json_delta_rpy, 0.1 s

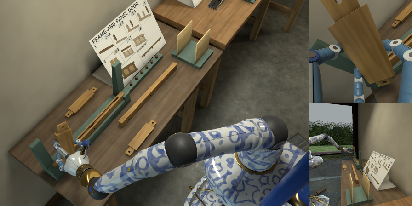R 644 422 199, 95 -15 -27, -30 -26 -92, 65, tips 0 -38 146, 42 25 147, -31 12 145. Base. Camera 57 621 1242, 35 -45 -82, -79 -61 0

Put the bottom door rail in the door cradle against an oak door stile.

{"arm": {"position": {"x": 5.5, "y": 3.2, "z": 3.1}, "rotation": {"roll": -2.7, "pitch": -2.2, "yaw": 2.3}, "grip": 0.35}}
